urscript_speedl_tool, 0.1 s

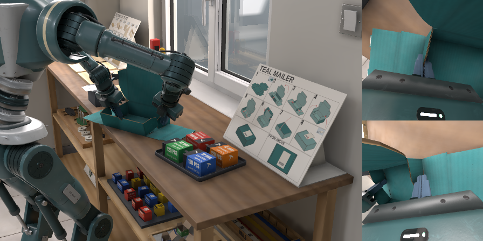R -72 634 1645, -18 83 53, 77 45 -45, 0. L -263 651 1770, 26 90 34, 80 -1 -60, 2. Base. Camera 669, 0 36 93, 100 1 0

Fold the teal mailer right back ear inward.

speedl(in_tool([0.042, -0.135, 0.073, -0.33, 0.20, -0.14]), a=5) # right
rq_move(244) # right
speedl(in_tool([0.000, 0.000, 0.000, 0.00, 0.00, 0.00]), a=5) # left
rq_move(246) # left
set_base([0.000, 0.000, 0.00])
